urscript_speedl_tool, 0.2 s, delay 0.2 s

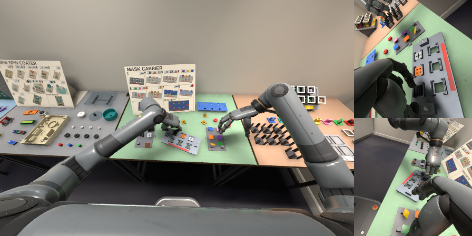R 266 474 292, -6 93 -36, -97 3 22, 96, tips 17 -13 122, 29 106 123, 6 107 125, -18 107 121. L -33 573 366, -10 99 9, -99 -10 -10, 15, tips 17 -24 108, 26 -68 109, 6 -44 75, -13 -41 66. Base. Camera 617, 0 78 62, 100 0 0

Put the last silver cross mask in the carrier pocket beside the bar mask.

speedl(in_tool([0.000, 0.000, 0.000, 0.00, 0.00, 0.00]), a=5) # right
rq_move(0) # right
set_thumb([0.000, 0.000, 0.000]) # right
set_index([0.000, 0.000, 0.000]) # right
set_middle([0.000, 0.000, 0.000]) # right
set_ring([0.000, 0.000, 0.000]) # right
speedl(in_tool([-0.030, 0.117, 0.020, -0.34, -0.36, -1.14]), a=5) # left
rq_move(214) # left
set_thumb([0.000, 0.000, 0.000]) # left
set_index([0.000, 0.000, 0.000]) # left
set_middle([0.000, 0.000, 0.000]) # left
set_ring([0.000, 0.000, 0.000]) # left
set_base([0.000, 0.000, 0.00])
